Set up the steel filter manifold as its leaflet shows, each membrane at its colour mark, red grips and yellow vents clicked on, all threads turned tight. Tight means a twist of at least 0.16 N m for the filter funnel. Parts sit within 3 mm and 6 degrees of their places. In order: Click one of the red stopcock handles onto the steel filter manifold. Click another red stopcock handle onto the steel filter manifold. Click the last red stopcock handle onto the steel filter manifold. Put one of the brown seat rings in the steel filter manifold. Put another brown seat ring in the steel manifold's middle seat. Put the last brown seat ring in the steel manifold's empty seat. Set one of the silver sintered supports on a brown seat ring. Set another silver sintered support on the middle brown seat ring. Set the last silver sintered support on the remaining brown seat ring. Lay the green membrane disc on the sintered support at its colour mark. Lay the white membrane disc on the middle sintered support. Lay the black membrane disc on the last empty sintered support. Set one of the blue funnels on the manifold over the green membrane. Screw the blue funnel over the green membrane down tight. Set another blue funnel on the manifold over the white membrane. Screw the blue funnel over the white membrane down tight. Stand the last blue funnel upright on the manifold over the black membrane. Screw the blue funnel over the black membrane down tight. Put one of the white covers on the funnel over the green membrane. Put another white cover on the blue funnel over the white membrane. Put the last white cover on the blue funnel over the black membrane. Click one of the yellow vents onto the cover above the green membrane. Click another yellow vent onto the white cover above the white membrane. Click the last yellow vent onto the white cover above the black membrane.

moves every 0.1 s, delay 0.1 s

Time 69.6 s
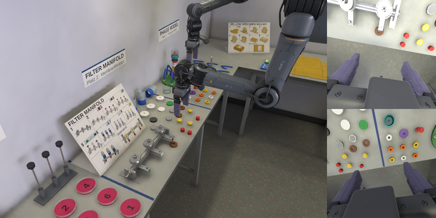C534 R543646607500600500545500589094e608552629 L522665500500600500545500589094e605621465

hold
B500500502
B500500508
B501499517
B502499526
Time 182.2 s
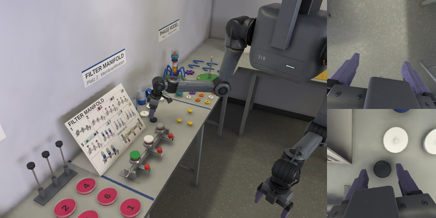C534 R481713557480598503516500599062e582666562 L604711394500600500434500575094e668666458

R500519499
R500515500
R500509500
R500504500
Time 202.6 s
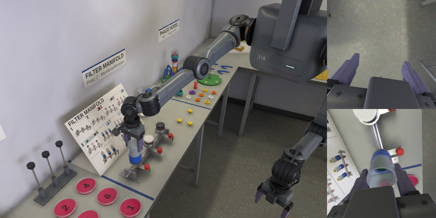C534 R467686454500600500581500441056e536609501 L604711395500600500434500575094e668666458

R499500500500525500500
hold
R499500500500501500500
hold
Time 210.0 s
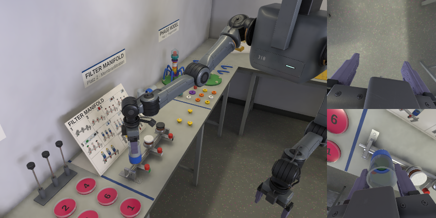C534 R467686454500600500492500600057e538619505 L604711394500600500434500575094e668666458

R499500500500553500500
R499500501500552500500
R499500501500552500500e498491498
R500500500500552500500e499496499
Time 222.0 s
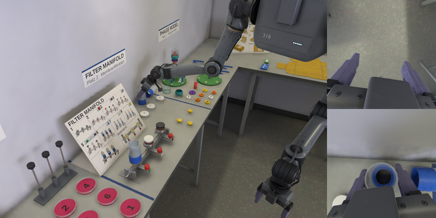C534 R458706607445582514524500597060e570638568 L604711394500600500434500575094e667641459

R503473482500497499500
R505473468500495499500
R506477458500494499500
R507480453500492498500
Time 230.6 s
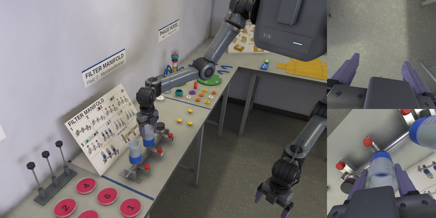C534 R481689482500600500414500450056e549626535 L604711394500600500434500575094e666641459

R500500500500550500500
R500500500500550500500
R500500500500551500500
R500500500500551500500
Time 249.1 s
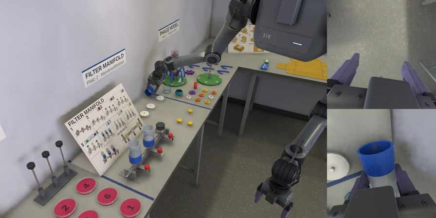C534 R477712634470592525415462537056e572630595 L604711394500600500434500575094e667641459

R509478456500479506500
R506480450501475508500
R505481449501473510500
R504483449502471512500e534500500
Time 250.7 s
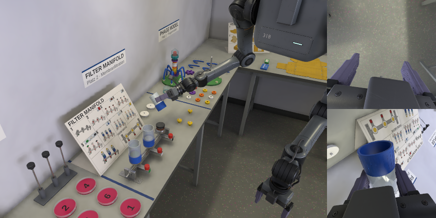C534 R487682547410527466516448416056e617632590 L604711394500600500434500575094e667641459

R506489449517492526500
R506490449516494525500
R506490450514496522500
R506492456511498518500e482508488
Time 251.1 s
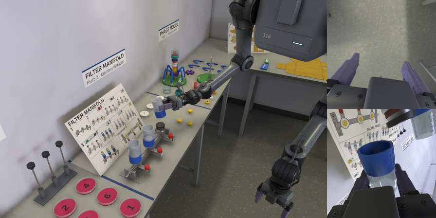C534 R490677524408500460539481410056e613635583 L604711395500600500434500575094e667641459

R505495464509499514500e479506494
R504497476506500509500e484504496
R502499486503500505500e490502497
R501500494
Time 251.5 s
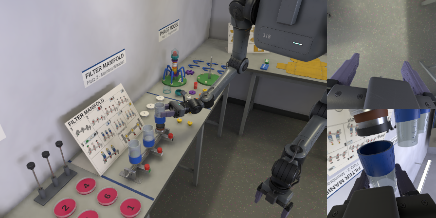C534 R493675510410488458542499409056e606638579 L604711394500600500434500575094e667641459

hold
R500500500
hold
R500501500
R500506500
R500512500e493502498
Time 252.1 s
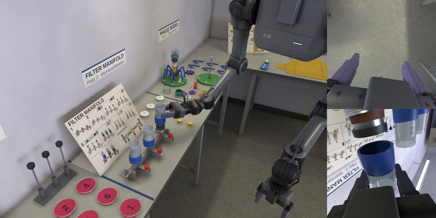C534 R493675509410487458542500409056e605638578 L604711394500600500434500575094e667641459

R500516500e488502498
R500519500e487502496
R500519500e487502494
R500517500
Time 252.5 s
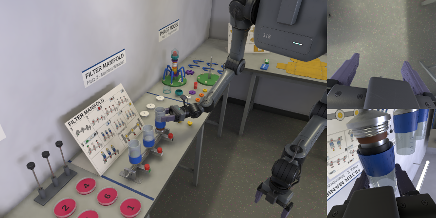C534 R493682509410487458542500409056e601639577 L604711395500600500434500575094e667641459

R500511500
R500507501
R500503500
hold
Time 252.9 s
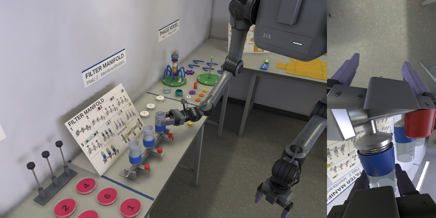C534 R493688509410487458542500409056e598640574 L604711394500600500434500575094e667641459

hold
R500501500500500500521
hold
hold
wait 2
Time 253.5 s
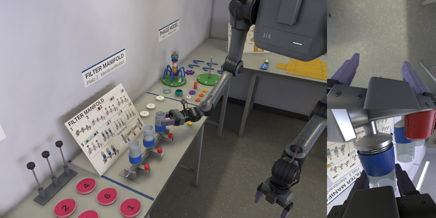C534 R493688509410487458542500409056e598640574 L604711395500600500434500575094e666641459

hold
R499500500501500499500
R499501500504500493500
R499503500507500485500
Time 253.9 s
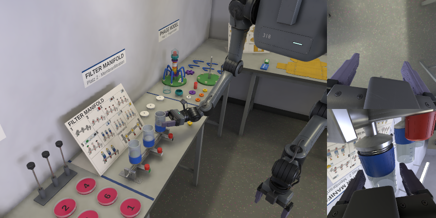C534 R493688509410490458542500409077e598640574 L604711394500600500434500575094e666641459

R498505500511500476500
R499506499514500469500
R500506499515500466500
R501506500515500464500e488497511
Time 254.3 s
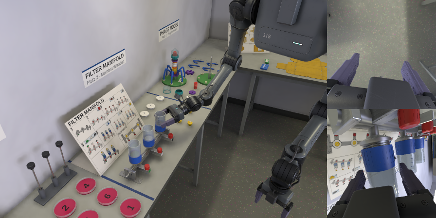C534 R492690509414532460542500409077e599637586 L604711395500600500434500575094e666641459

R502506500516500464500e481501500
R503506501516500465500e468502494
R502505502515500466500e468507476
R501503505517501464490e478515438
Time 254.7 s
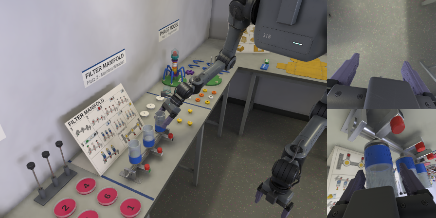C534 R493692509444578473543500410077e590636587 L604711394500600500434500575094e667641459

R503503505519501461500e478514402
R506503500516498463500
R507502497511493474500
R505501499507491486471
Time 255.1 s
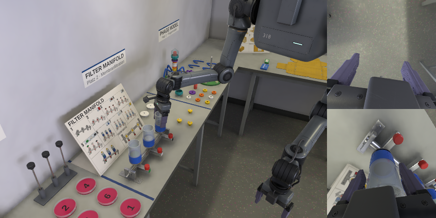C534 R494693510487599494543500410074e580640554 L604711394500600500434500575094e667641459

R503501501503495494500
R501501501501499498500
hold
hold
hold
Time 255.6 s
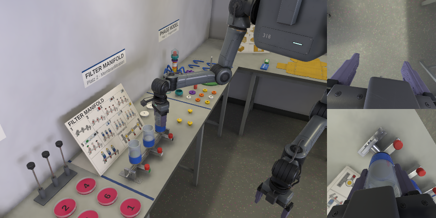C534 R495693510499600500551500414056e575639547 L604711394500600500434500575094e667641459

R500501501500517499500
R500501501500535499500
R500501500500545499500
R500501500500549499500
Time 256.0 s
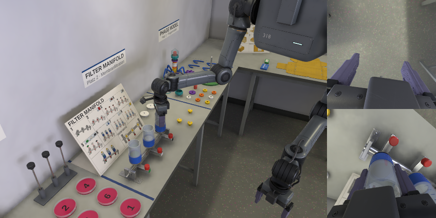C534 R495693510499600500518500402056e576639548 L604711394500600500434500575094e667641459

R500501500500551499500
R500501500500551499500
R500501500499551499500
R500501500499551500500
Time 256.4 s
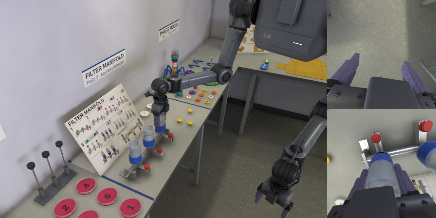C534 R495693510499600500444500417056e577639550 L604711394500600500434500575094e666641459

R500501500499551500500
R500501500499551500500
R500501500499551500500
R500501500499551500500
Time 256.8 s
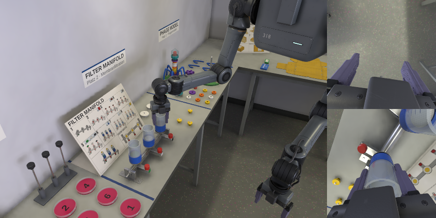C534 R495693510500600500402500481056e576639551 L604711394500600500434500575094e666641459

R500501500499550500500
R500501500499550500500
R500501500499551500500
R500501500500551501500
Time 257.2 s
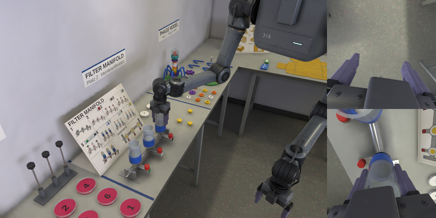C534 R495693510500600500417500556056e574639551 L604711394500600500434500575094e667641459

R500501500500550501500
R500501500500550501500
R500501500500550501500
R500501500500550500500
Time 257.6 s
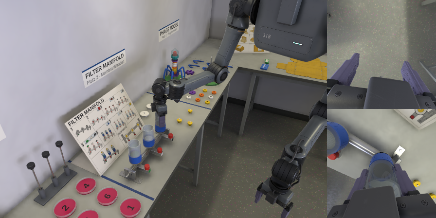C534 R495693510500600500481500598056e571638550 L604711394500600500434500575094e667641459

R500501500500551500500
R500501500500551500500
R500501500500550500500e493497496
R500501500500550500500e498499498
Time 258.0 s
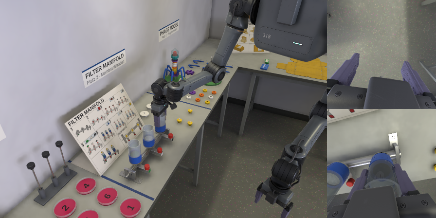C534 R495694510500600500556500583056e567637548 L604711394500600500434500575094e667641459

R500501501500550500500e500500499
R500501500500550500500e501500500
R500501500500551500500e501500499
R500501500500551500500e501500500
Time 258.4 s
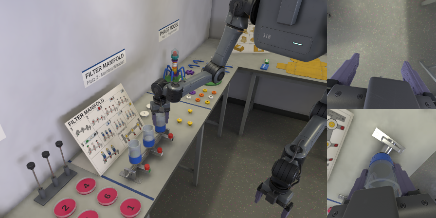C534 R495694510500600500598500520056e566637547 L604711394500600500434500575094e667641459

R500501501500550500500e501500500
R500501501500550500500e501500500
R500501500500551500500e501500499
R500501500500550500500e501500499
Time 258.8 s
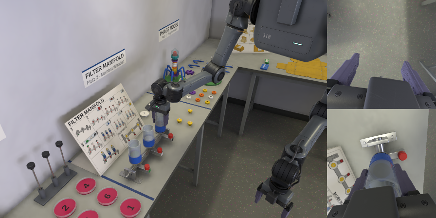C534 R495694510500600500583500445056e566637547 L604711394500600500434500575094e667641459

R500501500500547500500e500500499
R500501500500542500500e501500500
R500501500500525500500
hold
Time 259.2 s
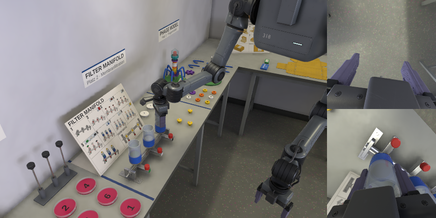C534 R495694510500600500532500405056e566637547 L604711395500600500434500575094e667641459

hold
R500501500500499500511
hold
hold
hold
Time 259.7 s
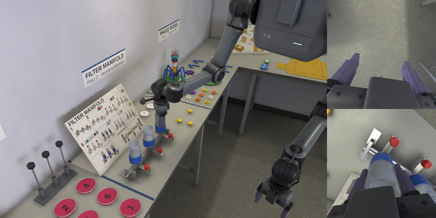C534 R495694510500600500529500404057e566637547 L604711394500600500434500575094e667641459

R500500500
R500499500500500500500
R500499500500497500500
R500500500500482500500
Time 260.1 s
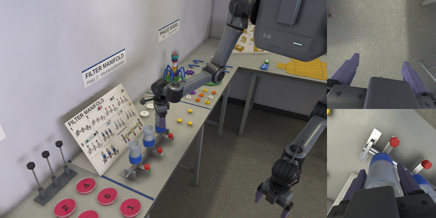C534 R495694510500600500529500404067e566637547 L604711394500600500434500575094e667641459

R500500500500466500500
R500500500500456500500
R500500500500451500500
R500500500500449500500
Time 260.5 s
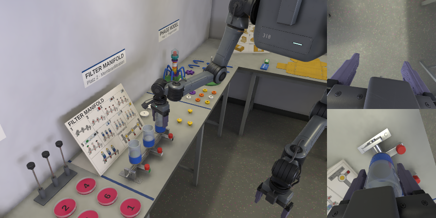C534 R495694510500600500575500434067e569638549 L604711395500600500434500575094e667641459

R501501500500448500500
R500500500500448500500
R500500500500449500500
R500500500500449500500
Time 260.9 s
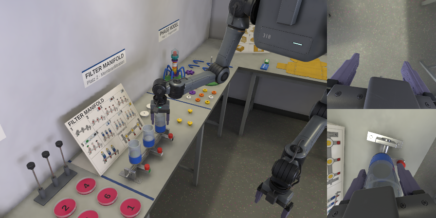C534 R495694510500600501600500508067e573639550 L604711394500600500434500575094e667641459

R500500500500449500500
R500500500499449500500
R500500500499449500500
R500500500500449500500
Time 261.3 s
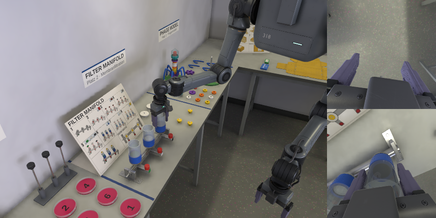C534 R495694510500600500565500576067e576640551 L604711394500600500434500575094e667641459

R499500500501449500500
R499500500500449500500
R500500500500449500500
R501500500500449500500
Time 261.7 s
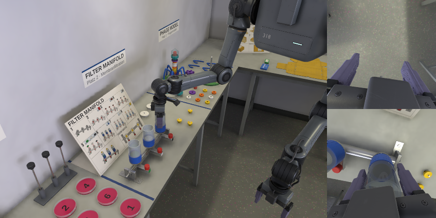C534 R495694510500600500501500600067e577640550 L604711394500600500434500575094e667641459

R500500500500449499500
R500500500500449499500
R500500500500449500500
R500500500500449500500
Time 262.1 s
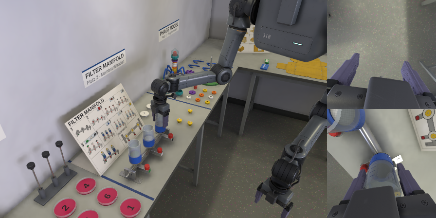C534 R495694510500600500423500564067e576639548 L604711394500600500434500575094e667641459

R499500500500449500500e491497494
R499500500500449500500
R500500500500449500500
R501500500500449500500
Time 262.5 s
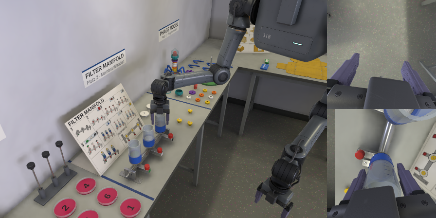C534 R495694510500600500400500490067e573638546 L604711394500600500434500575094e667641459

R500500500500449500500
R499499500500449500500
R500500500500448500500e493497497
R500500500501448500500e498499499
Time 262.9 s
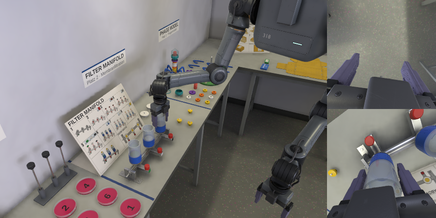C534 R495694510500600500437499422067e569637544 L604711394500600500434500575094e667641459

R501500500501449500500e500500499
R500500500500449499500e500500499
R500500500500449499500e500499500
R500500500500452500500e500500501
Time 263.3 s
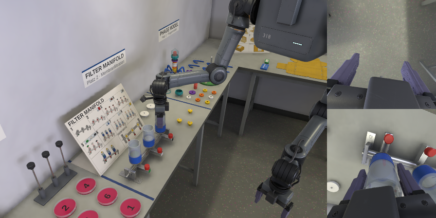C534 R495694510500600500511500401067e568637544 L604711394500600500434500575094e667641459

R500500500500458500484e501501501
R500500500500474500500
hold
R500500500
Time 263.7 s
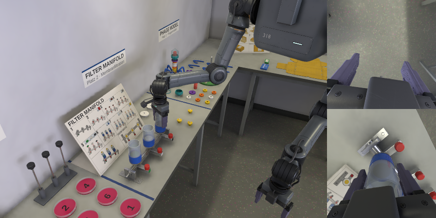C534 R495694510500600500557500418067e568636544 L604711394500600500434500575094e667641459

hold
hold
R500500501500503500500
R500500501500518500500
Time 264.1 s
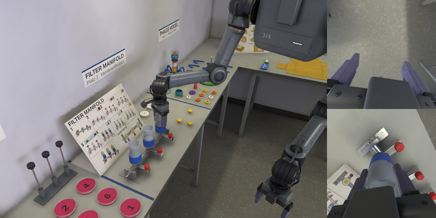C534 R495694510500600500557500418056e568636544 L604711394500600500434500575094e667641459

R500501501500535500500
R500501501500546500500
R500500500500551500500
R500500500500552500500
